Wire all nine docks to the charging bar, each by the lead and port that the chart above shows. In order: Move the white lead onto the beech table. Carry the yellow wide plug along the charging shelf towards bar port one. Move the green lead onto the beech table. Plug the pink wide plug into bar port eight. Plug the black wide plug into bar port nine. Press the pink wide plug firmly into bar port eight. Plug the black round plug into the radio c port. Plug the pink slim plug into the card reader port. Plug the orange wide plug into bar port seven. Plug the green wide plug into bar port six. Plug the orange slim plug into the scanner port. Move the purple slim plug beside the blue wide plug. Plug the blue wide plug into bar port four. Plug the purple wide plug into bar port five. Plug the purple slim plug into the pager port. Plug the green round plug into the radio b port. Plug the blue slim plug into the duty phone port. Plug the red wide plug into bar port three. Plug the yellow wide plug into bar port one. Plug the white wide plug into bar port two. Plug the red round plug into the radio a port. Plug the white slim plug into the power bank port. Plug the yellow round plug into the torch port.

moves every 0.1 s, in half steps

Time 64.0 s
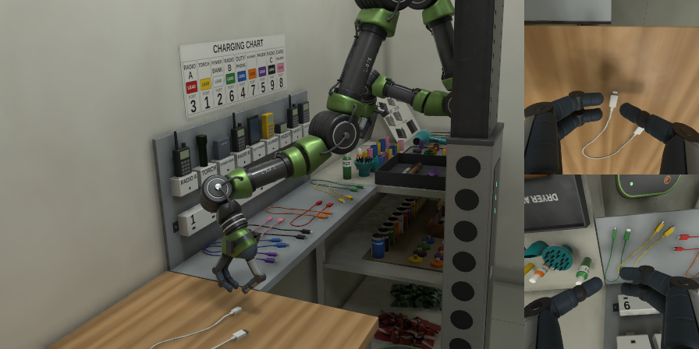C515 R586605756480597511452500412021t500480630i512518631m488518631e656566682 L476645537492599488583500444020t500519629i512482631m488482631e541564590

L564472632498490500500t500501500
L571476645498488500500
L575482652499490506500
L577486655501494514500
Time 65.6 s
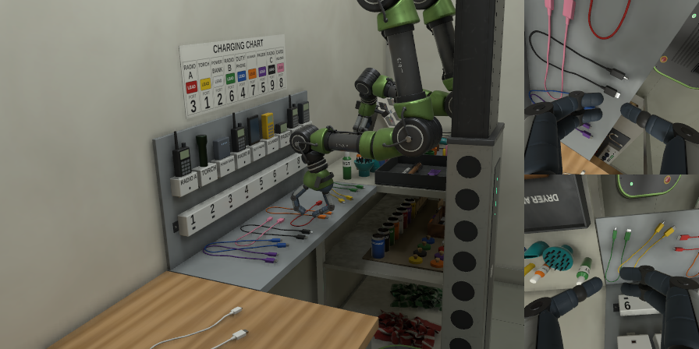C515 R586605756480597511452500412021t500480630i512518631m488518631e656566682 L527638643470595498594529483021t500520629i512482631m488482631e594570593

L574504658507472474500
L572504659502476471500
L572506659495480466500
L572506659491486465500
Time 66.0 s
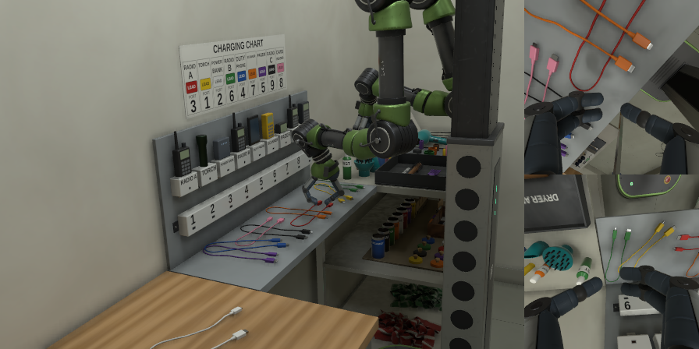C515 R586605756480597511452500412021t500480630i512518631m488518631e656566682 L539640670486599494599514497021t500520629i512482631m488482631e580572601

L572508659484494462500
L572510661480500465500
L572512659482500471500
L571516655488498480500
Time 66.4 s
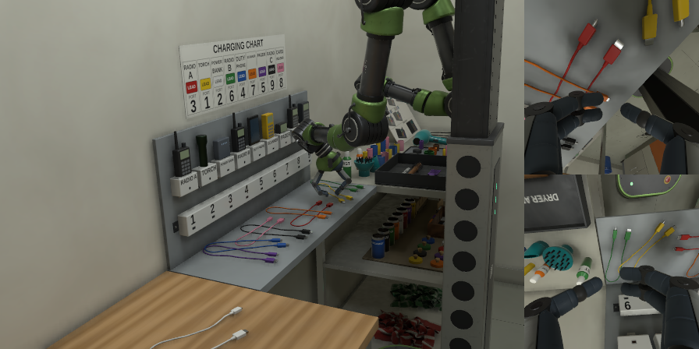C515 R586606756480597511452500412021t500480630i512518631m488518631e656566682 L550641693503599484600497497021t500520629i512482631m488482631e567570626

L565520636493496487500
L556524613498496492500
L541526579
L527526550
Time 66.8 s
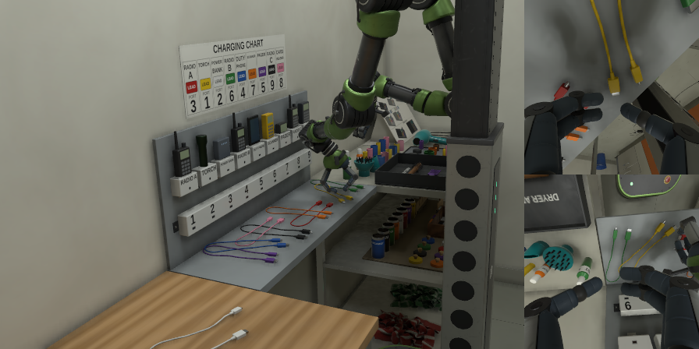C515 R586606757480597511452499412021t500480630i512518631m488518631e656566682 L560646715509598480600491499021t500520629i512482631m488482631e562561649

L513518524502498500500
L506508509
hold
hold
hold
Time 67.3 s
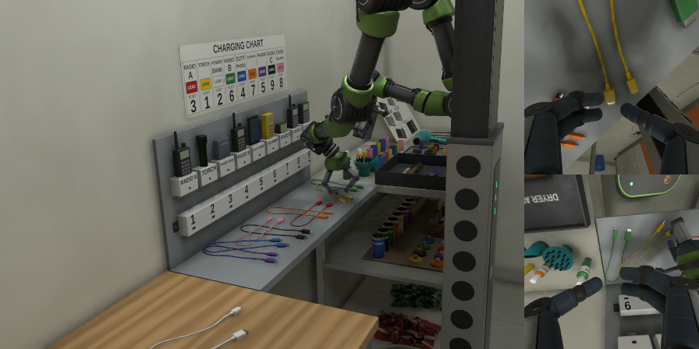C515 R586606756480597511452499412021t500480630i512518631m488518631e656566682 L562648717509598481600491500021t500520629i512482631m488482631e562559653

hold
hold
L499500496
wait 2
L497506496501500504500
L497514496499498506500
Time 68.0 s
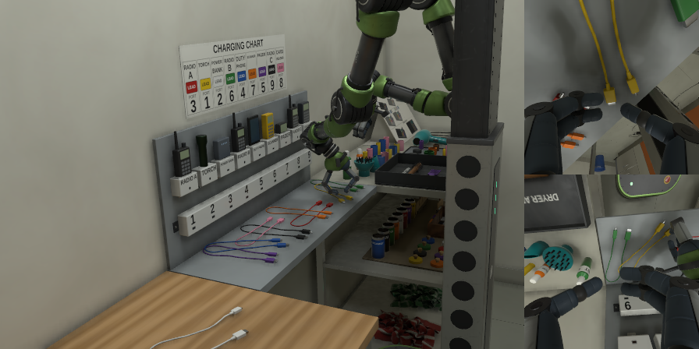C515 R586606756480597511452499412021t500480630i512518631m488518631e656566682 L561648717509598481600491500021t500520629i512482631m488482631e562559653

L497518496498498511500
L498520498498498511500
L500524498
L500528498
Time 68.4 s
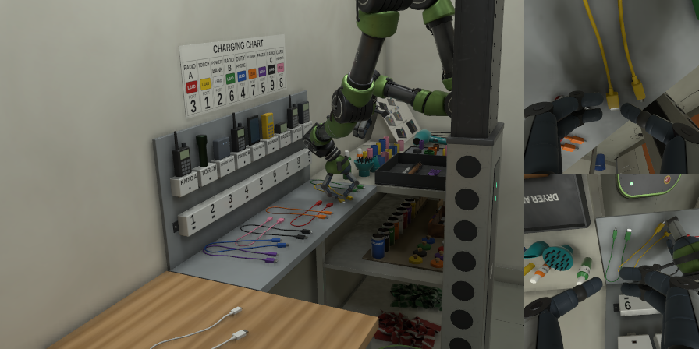C515 R586606756480597511452499412021t500480630i512518631m488518631e656566682 L561652717504598480600497501021t500520629i512482631m488482631e562558655

L500528498
L500524498
L500514498
L501510496
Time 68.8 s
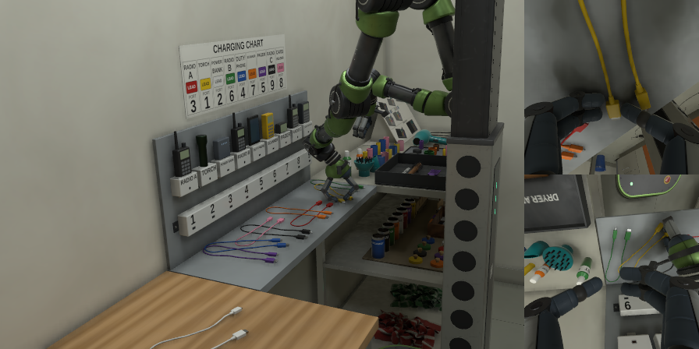C515 R586605756480597511452499412021t500480630i512518631m488518631e656566682 L560655717503598480600497501020t500519628i512483628m488482631e561555658

Lt500500501i500498503
hold
Lt500500502i500497504
Lt500497501i500501503m500505499
L501508496t500496501i500502502
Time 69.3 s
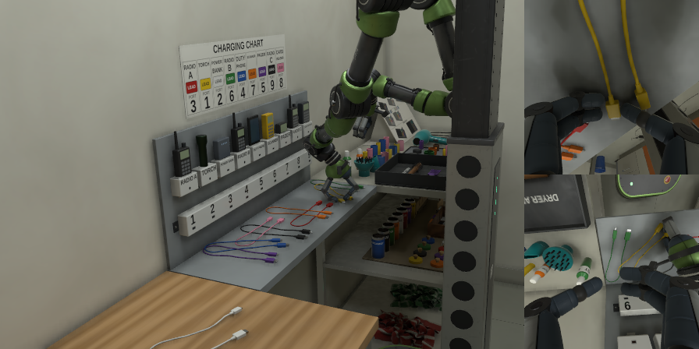C515 R586605756479597511452499412021t500480630i512518631m488518631e656566682 L560655717503598480600497501019t500519629i512483629m488482631e561556658

L501506494i500503502m500505500
Lt500496501i500503502m500505500
Lt500496501i500503502m500505500
Lt500501501i500503502m500500499
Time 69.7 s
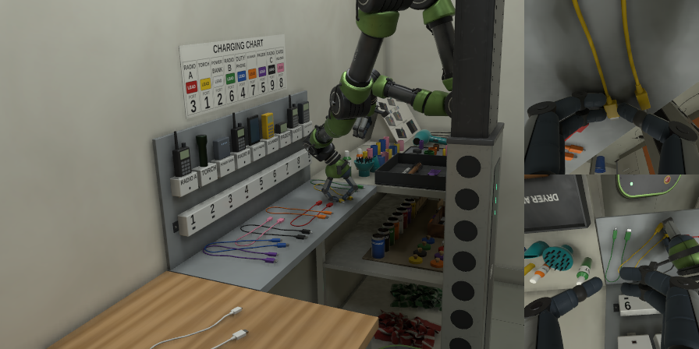C515 R586606756480597511452499412021t500480630i512518631m488518631e656566682 L560655718503598480600497501013t500516629i512485629m488487631e561556658

Lt500497498i500501500m500503498
Lt500490493i500506497m500509495
Lt500483489i500511495m500514493
Lt500482487i500512494m500516491
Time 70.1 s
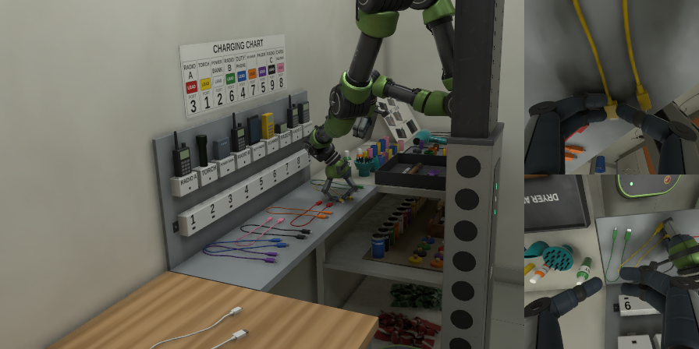C515 R586606756480597511452499412021t500480630i512518631m488518631e656567682 L560656718503598480600497501009t500513627i512487628m488487630e561556658

Lt500483489i500512495
Lt500485490
L503502495
L499490494500502500500
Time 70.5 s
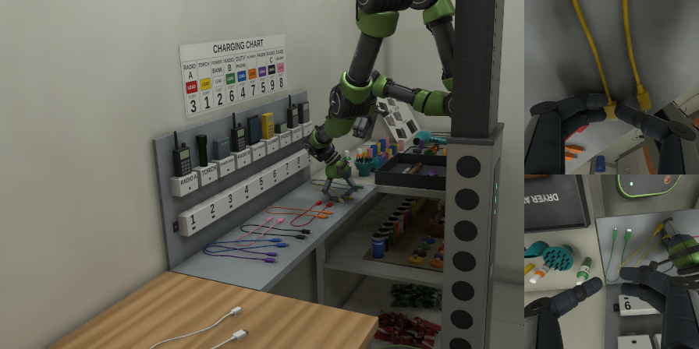C515 R586606756480597511452499412021t500480630i512518631m488518631e656566682 L560656717503598480600497501008t500512626i512487628m488487631e561556658

L495472495500506500500
L488442492500518500500
L484414493502530502500t500487492i500509495m500516491
L478396490511542514500t500490495i500507496m500514492
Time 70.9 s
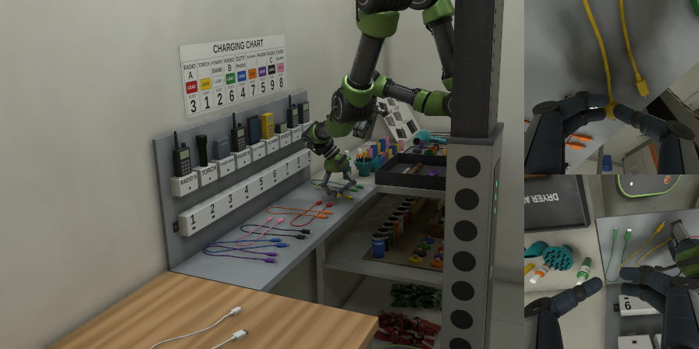C515 R586606757480597511452499412021t500480630i512518631m488518631e656566682 L558648717501598480600497493006t500510625i512489629m488486632e563559653

L472390492524550526500t500488493i500509495m500516490
L468396492541558540500t500486492i500511494m500518489
L468406492553568548500
L470420494552584553500
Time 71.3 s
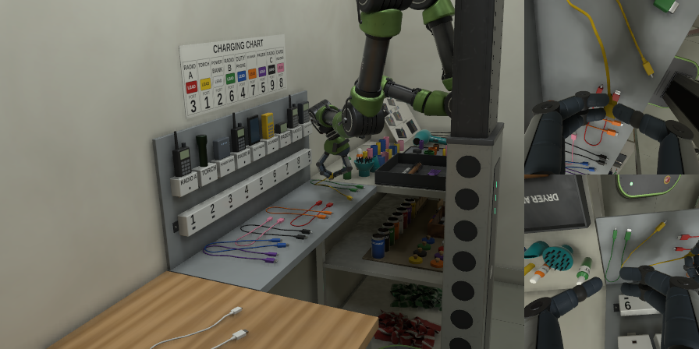C515 R586606756479597510452499412021t500480630i512518631m488518631e656566682 L553630717479598504591521463006t500510626i512488630m488486633e569567637

L473428496542596555500t500486491i500512493m500519488
L473434499526604556500
L475438499512606557500
L478440501497608556500
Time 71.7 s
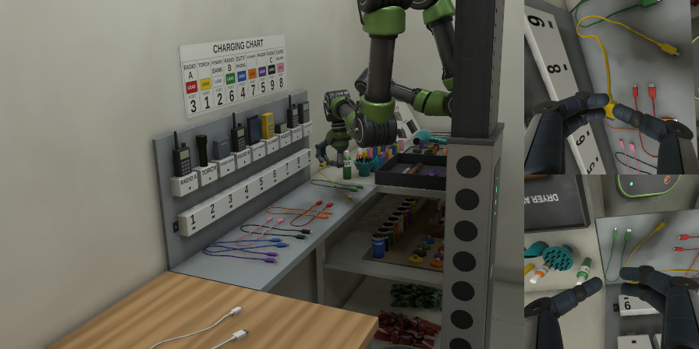C515 R586605756479597511452499412021t500480630i512518631m488518631e656566682 L547618718464584541545554429006t500510626i512488630m488486633e573571623

L480440500487608556500
L480436502475606554500
L480430504466604554500
L483420506458598552500
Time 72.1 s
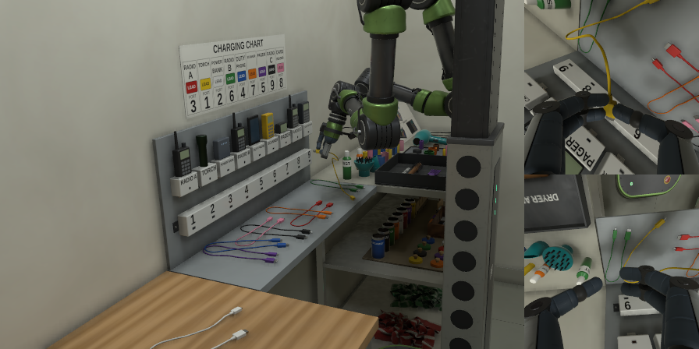C515 R586605756480597511452499412021t500480630i512518631m488518631e656566682 L544607719469578554476549416006t500510626i512488630m488486633e575572619

L483410508453592549500
L486394513452586543500
L489378517452582535500
L495356524459576527500
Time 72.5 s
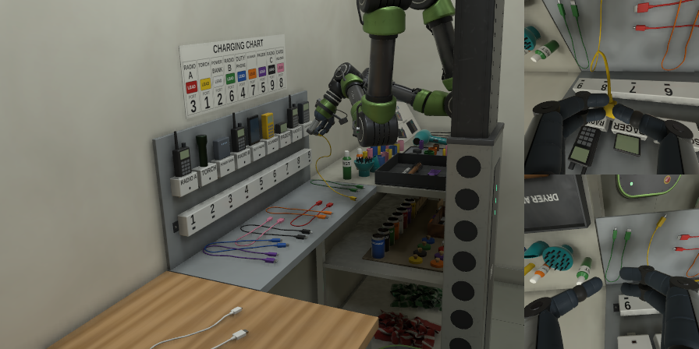C515 R586606756480597511452499412021t500480630i512518631m488518631e656566682 L541590721476585546426515434006t500510626i512488630m488486633e575570626

L501340526468572521500
L508330531481562518500
L512326530493554518500t500490495i500503500m500524483
L516324525502544518500t500494500i500504500
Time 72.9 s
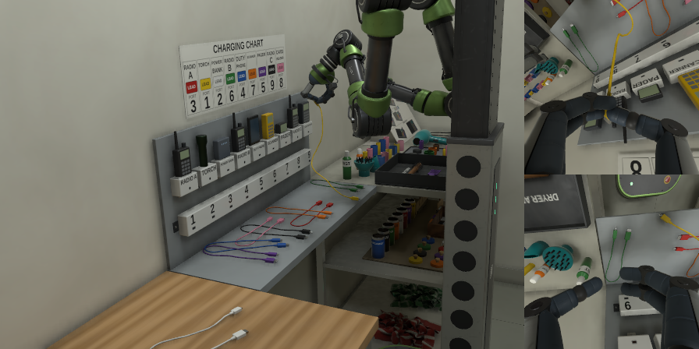C515 R586606756480597511452499412021t500480630i512518631m488518631e656566682 L542562726482589542406497466000t500503620i512497624m488484636e574566641

L515324515508536521500t500498502i500503500m500523483
L505330487515522523500t500501504i500501501m500521484
L490344453519506525500t500499503i500502500m500523482
L464382407523488522500t500496501i500503499m500524481
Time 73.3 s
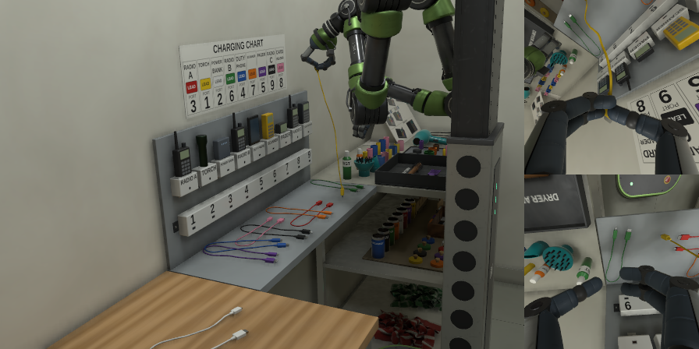C515 R586606757480597511452499412021t500480630i512518631m488518631e656566682 L543536728480585550403488481000t500504623i512497626m488485636e574560653

L444426371523472520500t500493497i500505497m500525479
L429466347513454522500t500491496
L422488341497438525500t500490495i500505497m500527478
L422500343485426528500t500490496
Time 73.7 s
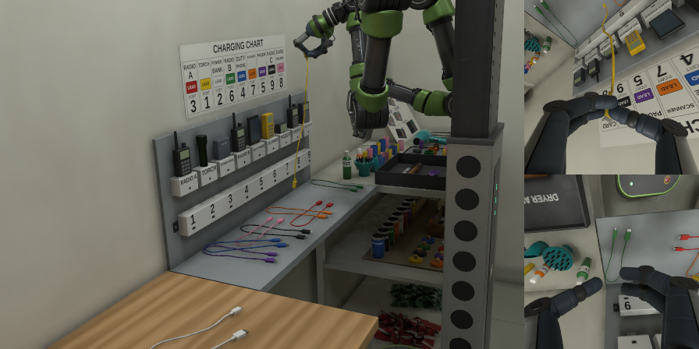C515 R586606756480597511452499412021t500480630i512518631m488518631e656566682 L533523707461575553409479463000t500505624i512498626m488484636e574564646

L421504345481420526500
L421506347482420522500t500492498m500528477
L419506345484422520500
L416508344485424515500
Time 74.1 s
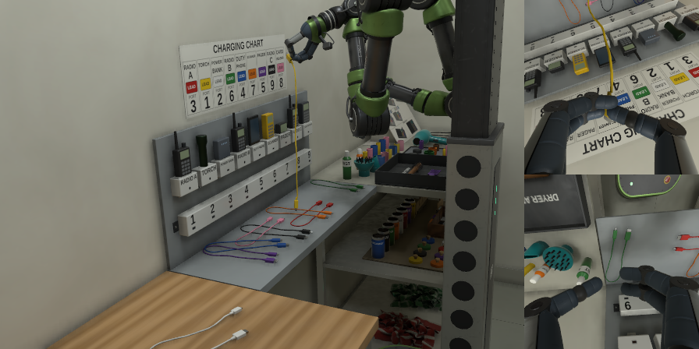C515 R586606756479597511452499412021t500480630i512518631m488518631e656566682 L519524680433571522438463431000t500503623i512498626m488484637e571567639

L414506342486428511500t500494499m500529475
L412504343489432504500
L412504343492436502500
L412502343497442496500
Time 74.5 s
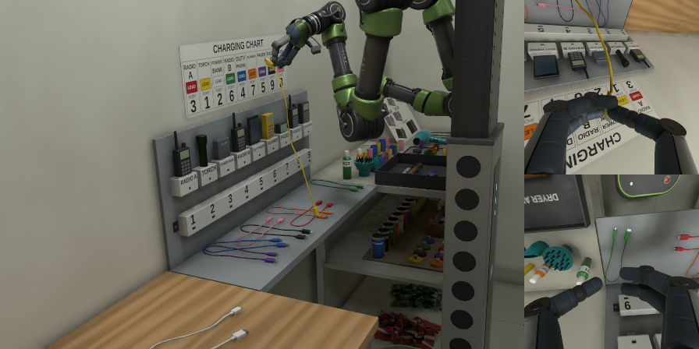C515 R586605756479597511452499412021t500480630i512518631m488518631e656566682 L504524653428568488472455415000t500504624i512498626m488484637e564568633

L412502343503448493500
L410500341509456492500
L410502341515464493500
L407500340521474494500t500494500m500529474
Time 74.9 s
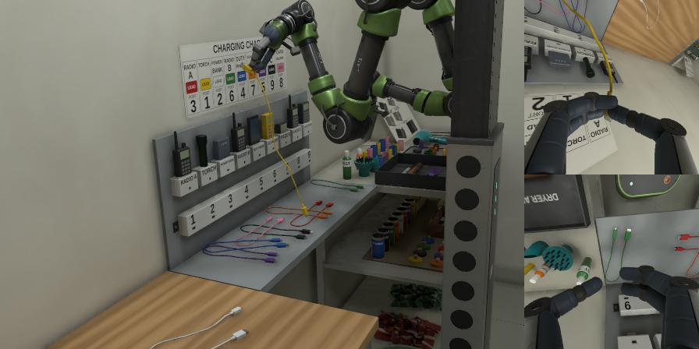C515 R586606756479597511452499412021t500480630i512518631m488518631e656566682 L487525623438572469497459409000t500504624i512498626m488484637e553567628

L407500340526484499500
L408498342534494505500
L409500345539504510500t500492497
L405496348537502509500t500490494
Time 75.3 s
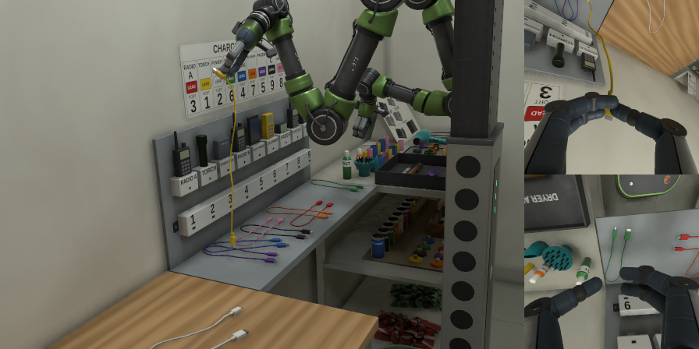C515 R586606756479597511452499412021t500480630i512518631m488518631e656566682 L470525597440577480503477403000t500507629i512499626m488485636e538564616

L403496351529498502500
L398496352521490492500t500487491m500527476
L392498355515484483500
L388500356514482477500
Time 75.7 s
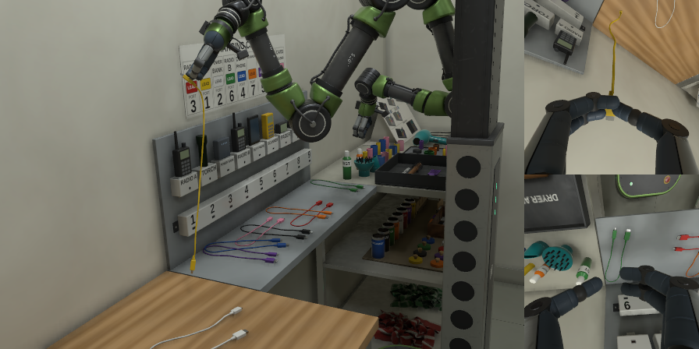C515 R586605756479597511452499412021t500480630i512518631m488518631e656566682 L455525576441580490504490401000t500509630i512500626m488486634e524557601

L385502359515480474500t500485490m500526478
L387518360517480472500
L393538369517482472500
L421582396513486475500
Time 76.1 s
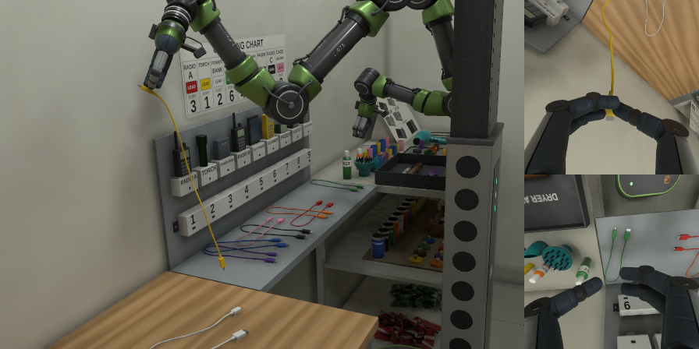C515 R586605756480597511452499412021t500480630i512518631m488518631e656566682 L436526552457590491514497401000t500509630i512500626m488486634e509541587

L459622431508494480500m500526480
L509650476503502485500
L551658512500510492500
L581652538499516496500i500502498m500525481
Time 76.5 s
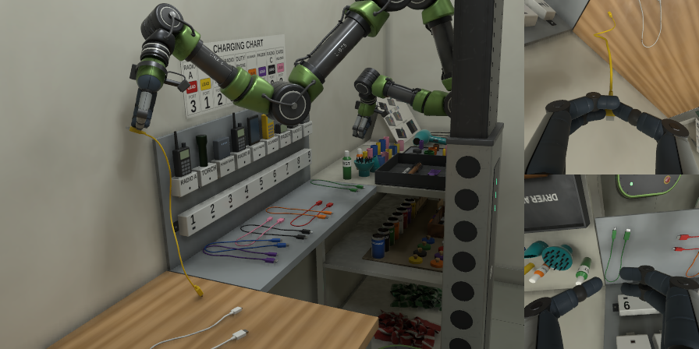C515 R586605756480597511452500412021t500480630i512518631m488518631e656566682 L431550541469595495516500401000t500509630i512500626m488486634e513545585

L597644553500522498500t500489494i500499500m500522484
L601638563502526500500t500493496i500496501m500520486
L598636569506530499500t500494497i500496502m500518488
L590634577508536498500t500493496
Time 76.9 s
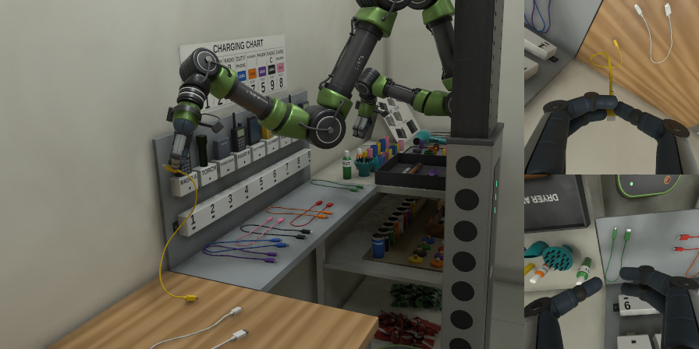C515 R586605756480597511452500412021t500480630i512518631m488518631e656566682 L447574551469595500501501400002t500512631i512498627m488488632e536562593

L581632585510540498500t500491494m500515491
L569634596514544497500t500489493m500513493
L558634602518548496500
L540632606519550494500t500487491m500511495
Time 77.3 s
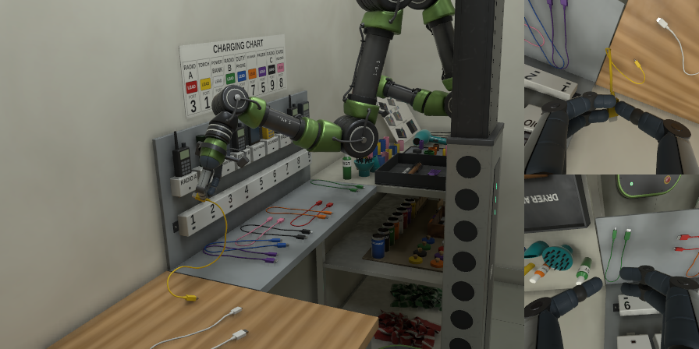C515 R586605756480597511452500412021t500480630i512518631m488518631e656566682 L458594565472595512480506402003t500513632i512497628m488490630e557570600

L525632609521550492500t500485490i500501499m500512495
L501630610520548490500t500483488i500502498m500513494
L482624608520546488500t500482486i500504497m500516492
L465606597516538488500t500482486m500519489
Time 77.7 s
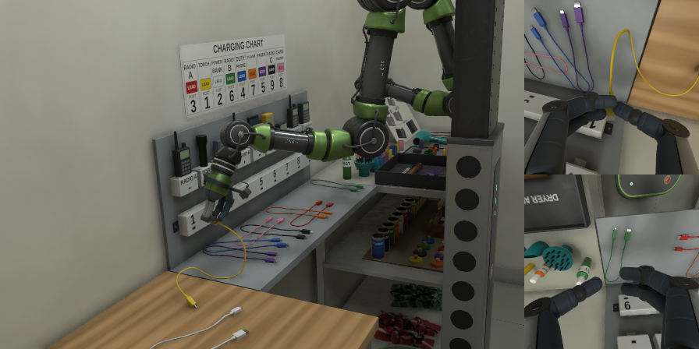C515 R586605756480597511452499412021t500480630i512518631m488518631e656566682 L461620587486594531451521416000t500509630i512498626m488486634e561571603

L456586581514530489500t500483487i500504498m500523485
L459560558509520492500t500486490i500505497m500526481
L467540539507514494500t500489493m500528479
L482520522t500491496i500505498m500529478
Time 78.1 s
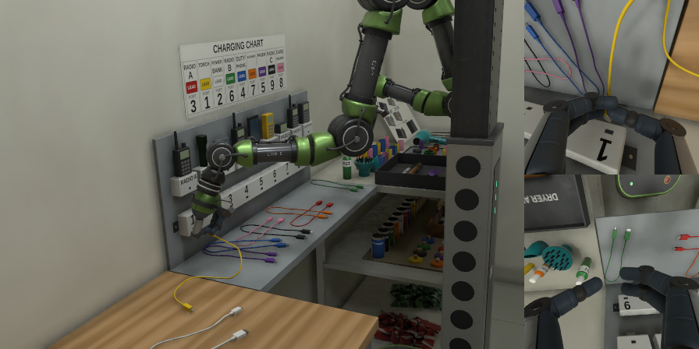C515 R586605756480597511452500412021t500480630i512518631m488518631e656566682 L455632598496592538441529425000t500503624i512499625m488484637e552569603

hold
Lt500494499i500503500m500527479
Lt500497501i500500501m500524481
Lt500500503i500498503m500521484
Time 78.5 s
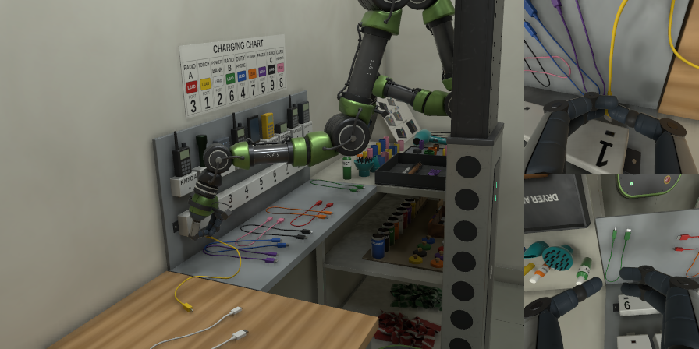C515 R586605756480597511452500412021t500480630i512518631m488518631e656566682 L453634600497592540439530426000t500505626i512499626m488484637e550569603

Lt500498501i500498502
Lt500496498
Lt500491494m500517488
L502498502t500488492m500515491
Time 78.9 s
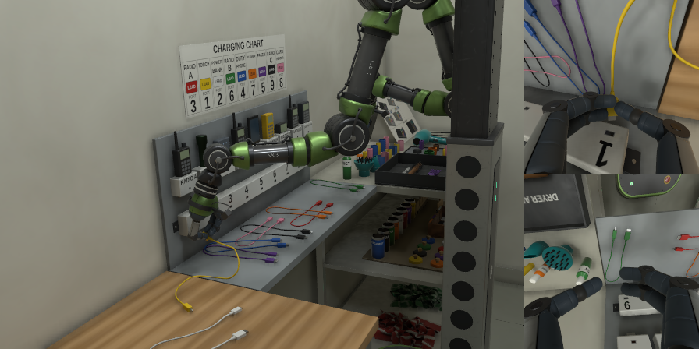C515 R586605756480597511452500412021t500480630i512518631m488518631e656566682 L453634600497592540439530426002t500512632i512497628m488489632e550569603

Lm500513493
hold
hold
L518490490
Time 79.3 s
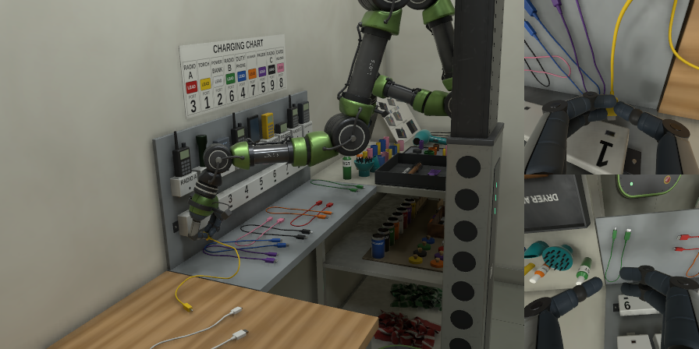C515 R586605756480597511452500412021t500480630i512518631m488518631e656566682 L453634600497592540439530426002t500511631i512497628m488488633e550569603

L537486480498500500500
L562490467489498504500
L579506459477496509500
L580542461462490514500
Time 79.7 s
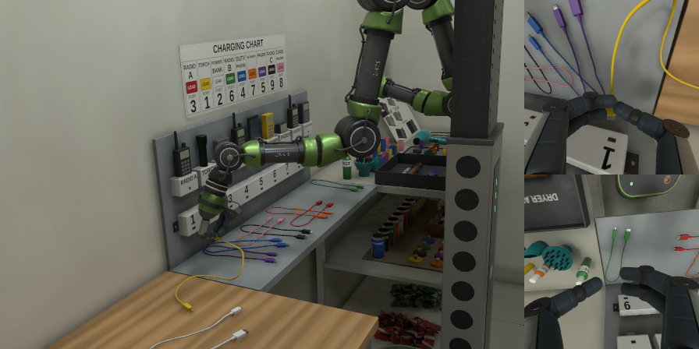C515 R586605756480597511452500412021t500480630i512518631m488518631e656566682 L461633595495594535439525424002t500511631i512497628m488487634e560571604

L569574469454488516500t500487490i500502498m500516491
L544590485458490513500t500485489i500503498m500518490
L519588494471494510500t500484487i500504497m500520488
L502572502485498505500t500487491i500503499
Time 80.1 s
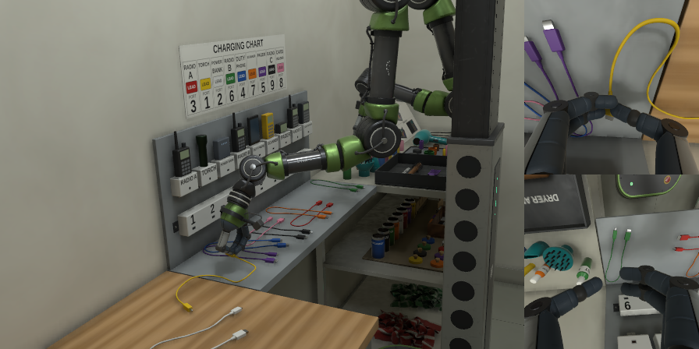C515 R586605756480597511452499412021t500480630i512518631m488518631e656566682 L470646591486598511443501418000t500506626i512498626m488485637e571572606

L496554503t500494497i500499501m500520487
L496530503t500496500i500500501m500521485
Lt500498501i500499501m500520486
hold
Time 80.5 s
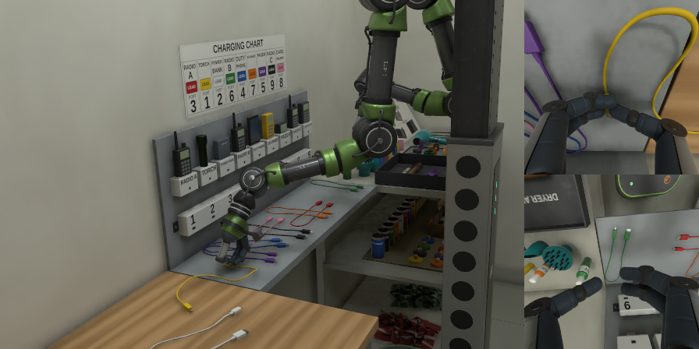C515 R586605756480597511452500412021t500480630i512518631m488518631e656566682 L469653591485598509443499418000t500506627i512497627m488485637e569572606

Lt500493497i500501500m500521486
Lt500490494i500502499m500521486
Lt500487491i500504498m500522485
Lt500489493i500503498m500518489
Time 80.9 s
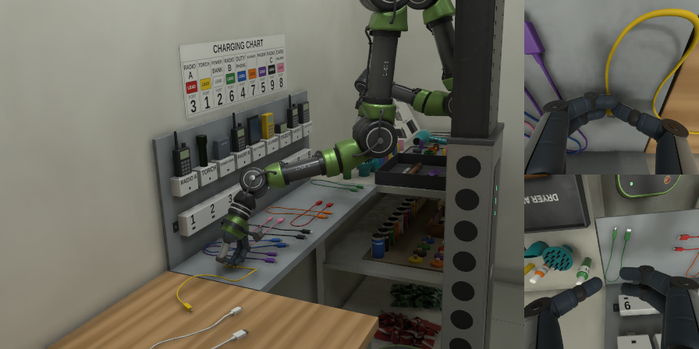C515 R586605756480597511452499412021t500480630i512518631m488518631e656566682 L469653591485598509443499418000t500508628i512498627m488485636e569572606

Lt500497498i500500499m500507497
Lt500501501i500498501m500499500
Lt500503501i500496501m500498500
Lt500504501i500495501m500496500
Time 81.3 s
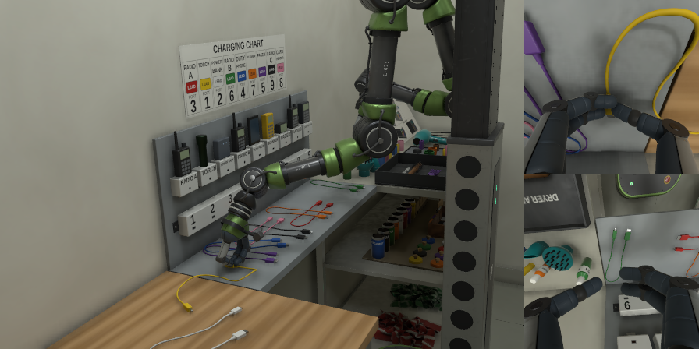C515 R586605756480597511452499412021t500480630i512518631m488518631e656566682 L469653591485598509443499418001t500509628i512497627m488485636e569572606

Lt500505500i500495500m500495499
Lt500510500i500488501m500494497
Lt500508500i500489502m500497496
Lt500505501i500489503m500500497
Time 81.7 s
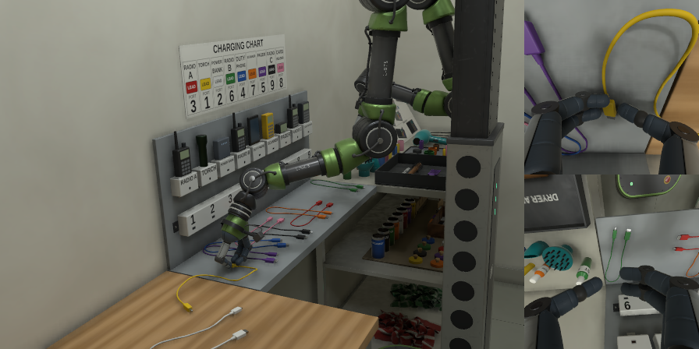C515 R586605756480597511452499412021t500480630i512518631m488518631e656566682 L469654591485599509443499418018t500518629i512487628m488479633e569572606

Li500495503
Lm500502499
hold
hold
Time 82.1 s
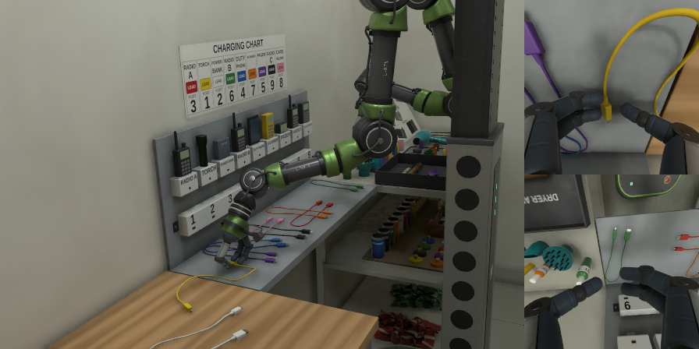C515 R586605756480597511452499412021t500480630i512518631m488518631e656566682 L469653591485599509443499418021t500519630i512482631m488481631e569572606

hold
L502496500
L502490500
L502482500
